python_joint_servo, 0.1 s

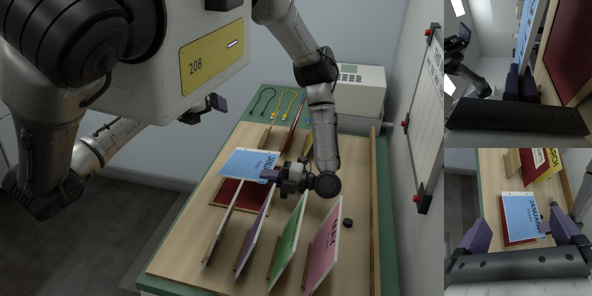R joints -34 -3 -89 105 -39 -47 150, -92 275 285, 20 81 -55, 88 10 47, 94. L joints 20 47 -88 81 108 -101 -60, 71 302 101, -99 -16 -3, 5 -13 -99, 6. Torso joints 616. Base. Camera 364 -507 721, -40 75 -52, 89 46 -2
right.servo_j([-0.600, -0.049, -1.556, 1.830, -0.685, -0.829, 2.617])
right.gripper.move(0.094)
left.servo_j([0.346, 0.819, -1.539, 1.418, 1.880, -1.762, -1.043])
left.gripper.move(0.006)
torso.move(0.616)
base.move(0.000, 0.000, 0.000)

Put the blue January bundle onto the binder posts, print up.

left.servo_j([0.342, 0.797, -1.541, 1.377, 1.873, -1.765, -1.060])
left.gripper.move(0.000)
